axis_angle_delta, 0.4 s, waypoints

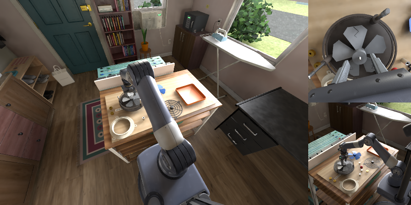R 645 86 128, -1 0 -100, 14 -99 0, 58. Base. Head -22 52. Camera 12 126 796, 57 -23 -79, -37 -93 0

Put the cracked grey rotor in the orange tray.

position: -0.1 0.0 -2.3; rotation: -0.48 -0.88 0.00 0.5
head: 0.2 -0.2
